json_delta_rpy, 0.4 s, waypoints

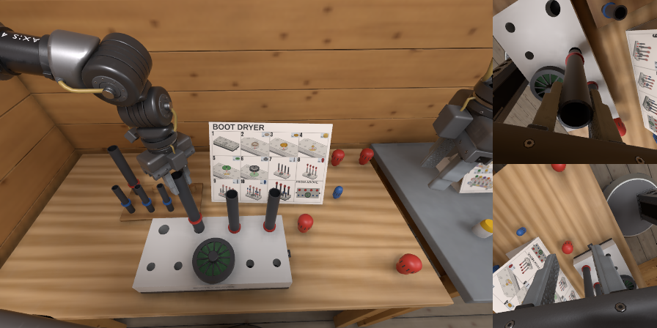R 409 -269 426, 1 0 -100, -99 14 -1, 40. L 432 219 275, -7 -11 -99, 88 -48 -1, 31. Base. Camera 129 11 696, 68 10 -73, 14 -99 0

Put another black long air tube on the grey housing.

{"right": {"position": {"x": 0.2, "y": 0.9, "z": 0.0}, "rotation": {"roll": -0.2, "pitch": 0.4, "yaw": -0.1}}, "left": {"position": {"x": 1.7, "y": 2.3, "z": -6.0}, "rotation": {"roll": -0.6, "pitch": 0.4, "yaw": 0.0}, "grip": 0.00}}
